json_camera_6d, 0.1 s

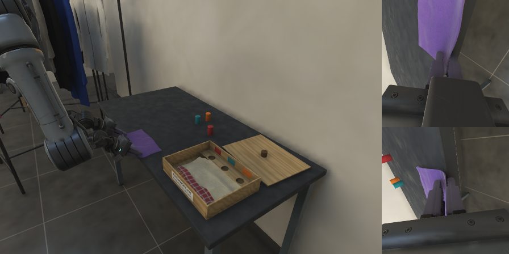R -244 126 1073, 63 36 68, -54 84 6, 10. L -356 42 1222, 64 36 68, -54 84 6, 10. Base. Camera 1402, 1 -88 -48
{"right": {"position": [-0.244, 0.126, 1.073], "rotation": [0.552, 0.407, -0.727, -0.544, 0.837, 0.056], "gripper": 0.010}, "left": {"position": [-0.356, 0.042, 1.222], "rotation": [0.551, 0.403, -0.731, -0.538, 0.841, 0.058], "gripper": 0.010}, "base": [0.000, 0.000, 0.000]}

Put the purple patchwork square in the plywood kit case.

{"right": {"position": [-0.245, 0.126, 1.072], "rotation": [0.553, 0.403, -0.729, -0.537, 0.841, 0.058], "gripper": 0.000}, "left": {"position": [-0.357, 0.043, 1.221], "rotation": [0.551, 0.404, -0.730, -0.539, 0.840, 0.058], "gripper": 0.000}, "base": [0.000, 0.000, 0.000]}
